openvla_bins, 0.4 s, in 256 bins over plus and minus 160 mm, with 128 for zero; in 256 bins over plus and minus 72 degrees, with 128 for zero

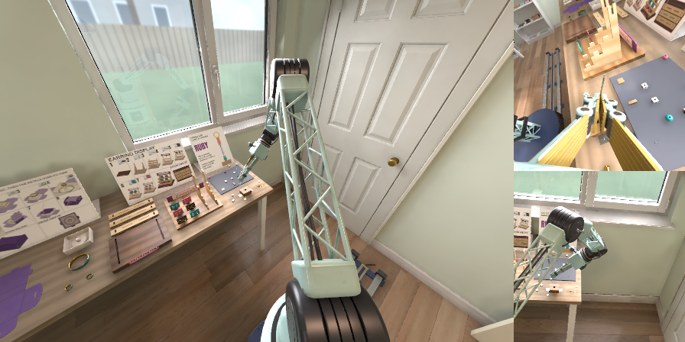R -96 42 1075, -55 83 7, -26 -25 93, 1. Base. Camera 790, 0 -80 -60

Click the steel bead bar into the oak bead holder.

151 144 127 153 91 125 0 128 128 128
